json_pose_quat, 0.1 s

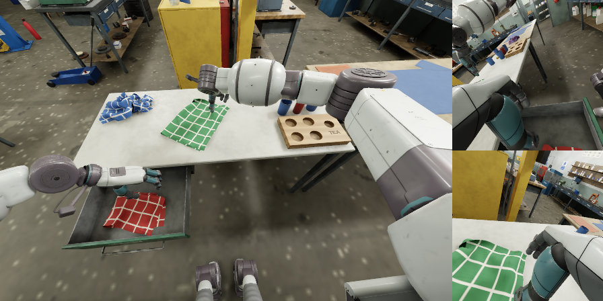R 823 -22 916, 12 12 -99, 79 -61 2, 80, tips 21 8 153, 30 108 155, 6 108 155. L 396 281 879, -5 -6 -100, -42 91 -3, 60, tips 21 -18 153, 30 -98 154, 6 -98 155. Base. Camera 179 -6 1444, 55 -5 -83, -9 -100 0
{"right": {"position": [0.823, -0.022, 0.916], "rotation": [0.027, -0.894, -0.441, -0.079], "gripper": 0.080, "thumb": [0.021, 0.008, 0.153], "index": [0.030, 0.108, 0.155], "middle": [0.006, 0.108, 0.155]}, "left": {"position": [0.396, 0.281, 0.879], "rotation": [0.032, 0.212, -0.976, 0.023], "gripper": 0.060, "thumb": [0.021, -0.018, 0.153], "index": [0.030, -0.098, 0.154], "middle": [0.006, -0.098, 0.155]}, "base": [0.000, 0.000, 0.000]}

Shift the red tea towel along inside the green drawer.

{"right": {"position": [0.815, -0.016, 0.913], "rotation": [0.021, -0.887, -0.457, -0.065], "middle": [0.006, 0.109, 0.154]}, "left": {"position": [0.365, 0.303, 0.859], "rotation": [0.059, 0.144, -0.988, 0.013], "index": [0.030, -0.098, 0.155]}}
